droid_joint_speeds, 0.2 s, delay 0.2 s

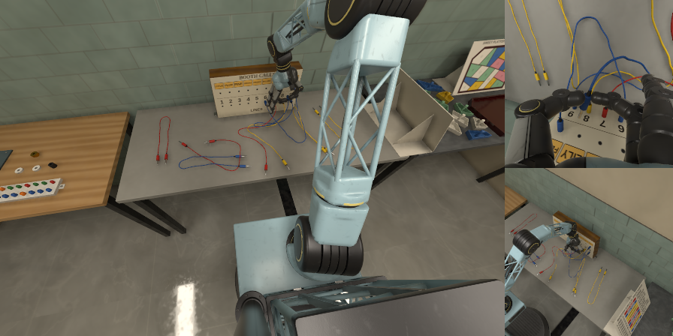R joints 13 34 14 93 -28 57 -78, 764 -101 172, -1 -27 -96, -7 96 -26, 8, tips 0 -18 157, 30 99 175, 0 13 159, -30 98 175. Torso joints 494. Base. Camera 8 193 781, 52 -8 -85, -14 -99 0

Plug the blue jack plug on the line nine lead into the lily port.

[0.10, 0.12, 0.16, -0.15, -0.15, 0.01, -0.17, 1.00, 0.000, 0.000, 0.000, 0.000, 0.000, 0.000, 0.000, 0.000, 0.000, 0.000, 0.000, 0.000, 0.000, 0.000, 0.000, 0.00]
